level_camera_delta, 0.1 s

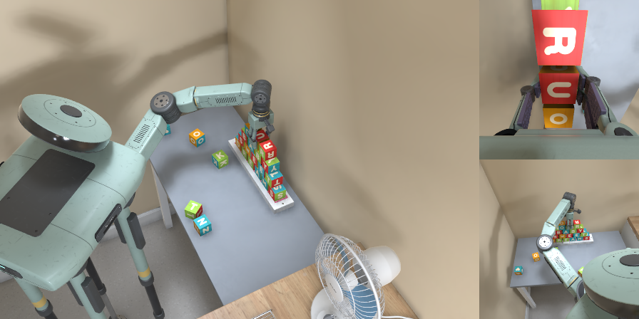R 65 1411 1336, 0 100 0, -89 0 -45, 51. Camera 1620, -1 75 66, 100 1 0

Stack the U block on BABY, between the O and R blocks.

R500500500500500500517
